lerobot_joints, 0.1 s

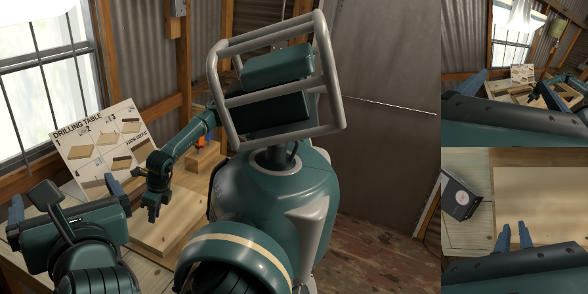R joints 85 46 -100 121 -109 77 76, 398 -152 986, 15 2 -99, 3 -100 -2, 18. L joints 42 48 41 142 -76 91 21, 292 251 1405, 73 -68 -7, -68 -73 -1, 110. Torso joints 496. Base. Camera -23 541 1702, 25 -83 -50, -95 -30 3
{"right_j1.pos": 85.1, "right_j2.pos": 46.0, "right_j3.pos": -100.5, "right_j4.pos": 121.2, "right_j5.pos": -108.8, "right_j6.pos": 76.8, "right_j7.pos": 76.3, "right_grip.pos": 17, "left_j1.pos": 42.1, "left_j2.pos": 47.7, "left_j3.pos": 41.4, "left_j4.pos": 141.7, "left_j5.pos": -76.3, "left_j6.pos": 90.8, "left_j7.pos": 20.9, "left_grip.pos": 100, "t1.pos": 496.1, "forward.pos": 0.0, "left.pos": 0.0, "turn_left.pos": 0.0}

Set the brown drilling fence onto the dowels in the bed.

{"right_j1.pos": 87.1, "right_j2.pos": 48.8, "right_j3.pos": -101.2, "right_j4.pos": 118.3, "right_j5.pos": -110.7, "right_j6.pos": 73.4, "right_j7.pos": 58.0, "right_grip.pos": 25, "left_j1.pos": 41.7, "left_j2.pos": 47.3, "left_j3.pos": 41.8, "left_j4.pos": 142.0, "left_j5.pos": -76.3, "left_j6.pos": 91.0, "left_j7.pos": 20.8, "left_grip.pos": 100, "t1.pos": 497.5, "forward.pos": 0.0, "left.pos": 0.0, "turn_left.pos": 0.0}
